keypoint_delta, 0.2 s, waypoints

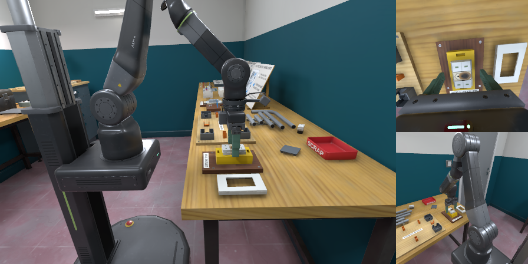R 100 267 571, 0 100 0, -2 0 -100, 85. Base. Camera 1128, -2 35 94, 100 4 0

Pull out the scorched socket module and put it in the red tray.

R500505499500499502500500502 B500500500
